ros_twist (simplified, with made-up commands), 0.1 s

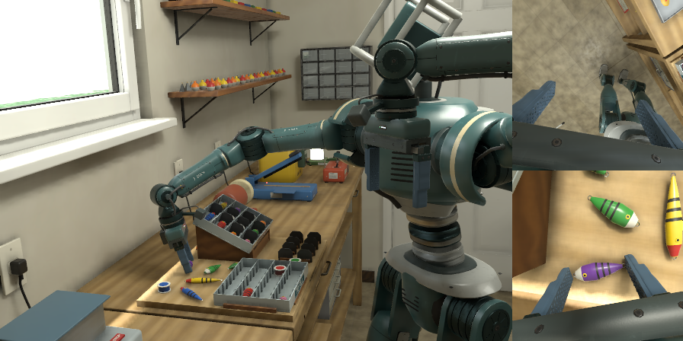R 494 -412 37, -24 8 -97, 32 95 0, 72. L 314 274 375, 0 0 -100, 0 -100 0, 110. Base. Camera 831 946 603, -37 -90 -22, -92 39 -5

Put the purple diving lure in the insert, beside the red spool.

right_twist: {linear: {x: 0.007, y: 0.005, z: 0.005}, angular: {x: 0.00, y: 0.00, z: 0.00}}
right_gripper: {position: 0.032}
left_twist: {linear: {x: 0.000, y: 0.000, z: 0.000}, angular: {x: 0.00, y: 0.00, z: 0.00}}
left_gripper: {position: 0.110}
cmd_vel: {linear: {x: 0.000, y: 0.000}, angular: {z: 0.00}}
